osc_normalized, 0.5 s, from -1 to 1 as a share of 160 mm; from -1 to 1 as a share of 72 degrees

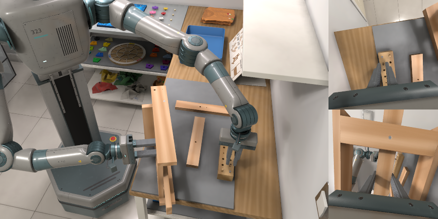R 620 193 949, 45 89 0, 0 0 -100, 50. L 782 404 882, 0 0 -100, -70 -71 0, 17. Base. Camera 1185 -159 1818, -60 37 -71, 54 84 -1

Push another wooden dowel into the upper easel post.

[0.000, 0.000, 0.000, 0.000, 0.000, 0.000, 0.38, 0.000, -0.003, -0.057, 0.000, 0.000, 0.000, 0.74, 0.000, 0.000, 0.000]
